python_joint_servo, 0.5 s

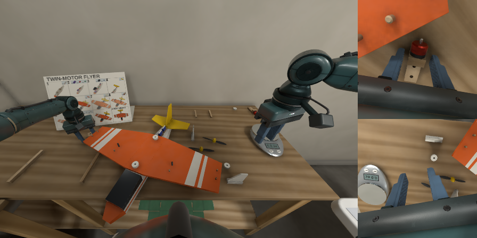R joints 124 63 -112 118 107 -91 36, 382 -270 212, 0 -1 -100, -30 96 -1, 36. L joints 85 49 -102 51 97 -75 31, 558 466 22, 0 0 -100, -50 87 0, 46. Torso joints 372. Base. Head 0 38. Camera 116 0 493, 79 0 -62, 0 -100 0
right.servo_j([2.165, 1.092, -1.952, 2.065, 1.869, -1.590, 0.624])
right.gripper.move(0.036)
left.servo_j([1.477, 0.863, -1.775, 0.891, 1.699, -1.314, 0.542])
left.gripper.move(0.046)
torso.move(0.372)
base.move(0.000, 0.000, 0.000)
head.move(0.000, 0.663)

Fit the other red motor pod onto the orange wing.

left.servo_j([1.462, 0.858, -1.772, 0.882, 1.699, -1.302, 0.537])
left.gripper.move(0.023)
